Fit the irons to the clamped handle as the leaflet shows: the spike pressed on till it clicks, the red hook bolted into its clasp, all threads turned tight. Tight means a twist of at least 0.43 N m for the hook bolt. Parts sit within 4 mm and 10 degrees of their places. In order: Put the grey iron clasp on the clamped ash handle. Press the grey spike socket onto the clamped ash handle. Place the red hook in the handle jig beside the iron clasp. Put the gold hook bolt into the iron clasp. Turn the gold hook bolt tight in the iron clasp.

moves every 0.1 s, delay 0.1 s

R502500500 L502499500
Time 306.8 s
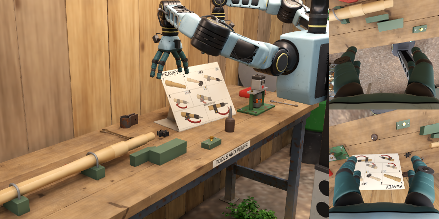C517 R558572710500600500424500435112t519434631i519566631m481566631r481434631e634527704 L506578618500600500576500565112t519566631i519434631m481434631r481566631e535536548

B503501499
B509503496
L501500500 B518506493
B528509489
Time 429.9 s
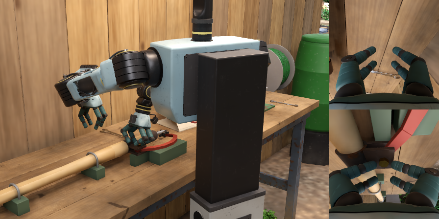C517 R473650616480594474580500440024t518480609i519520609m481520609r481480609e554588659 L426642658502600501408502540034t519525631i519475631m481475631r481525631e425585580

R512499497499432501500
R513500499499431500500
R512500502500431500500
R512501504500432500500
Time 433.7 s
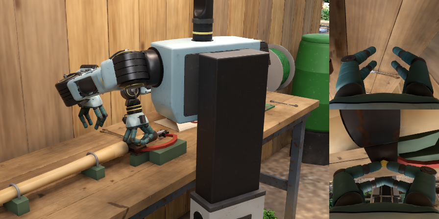C517 R480650616520594474578501562008t519488606i519512606m481505606r481496606e540583653 L426642658502600501408502540034t519525631i519475631m481475631r481525631e426585580

R500502499
hold
hold
R501497499t500508494i500487490m500487489r500512489
R501489499t500500499i500500499m500501500r500501500
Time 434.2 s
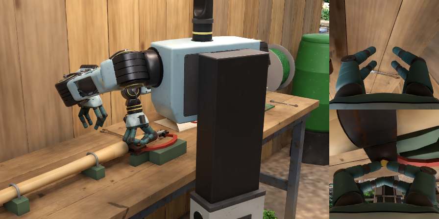C517 R479650616520594473580500560008t519488606i519512606m481505607r481496606e540583654 L426642658502600501408502540034t519525631i519475631m481475631r481525631e426585580

R501474499500501500500t500498500i500502500m500502500r500498500
R501459499500500501500t500496500i500505500m500504499r500496499
R502448499t500488503i500512503m500515500r500482500
R502444500t500482509i500518509m500521506r500477506
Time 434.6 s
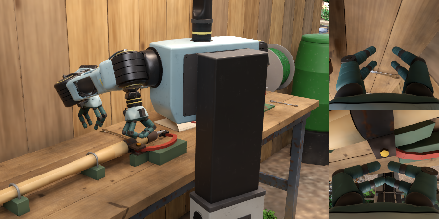C517 R479641615519594473581501559014t519485607i519515607m481509607r481493607e540580655 L426642658502600501408502540034t519525631i519475631m481475631r481525631e425585580

R502446500t500487507i500513507m500518507r500480507
R502453500m500511505
R501466499i500503501
R501479499
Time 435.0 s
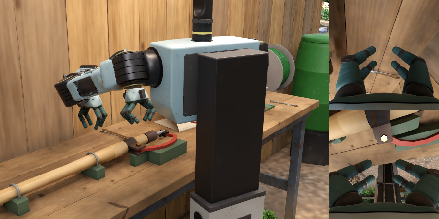C517 R479624616519595473581501559043t519470614i519529614m481528614r481472613e541572658 L426642658502600501408502540034t519525631i519475631m481475631r481525631e425585580

R501490499
Rm500501500
hold
hold
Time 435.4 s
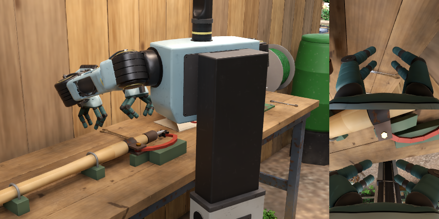C517 R479620616519594473581501559043t519470614i519530614m481530614r481470614e540570658 L426642658502600501408502540034t519525631i519475631m481475631r481525631e425585580

hold
hold
hold
hold
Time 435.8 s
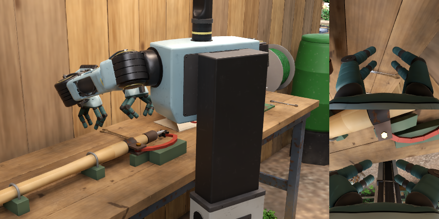C517 R479621616519594473581501559043t519470614i519530614m481530614r481470614e540570658 L426642658502600501408502540034t519525631i519475631m481475631r481525631e425585580

hold
hold
hold
hold
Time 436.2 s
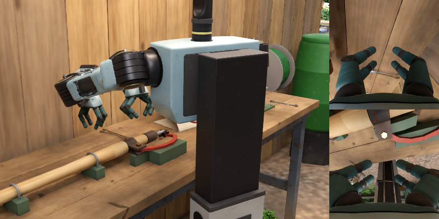C517 R479621616519594473581501559043t519470614i519530614m481530614r481470614e540570658 L426642658502600501408502540034t519525631i519475631m481475631r481525631e425585580

done
